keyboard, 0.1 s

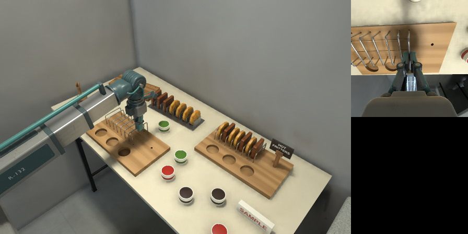R -155 760 826, 0 100 0, 72 0 -69, 3. Base. Camera 1636, 0 65 76, 100 0 0

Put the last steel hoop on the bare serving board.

> f2 s1 x3
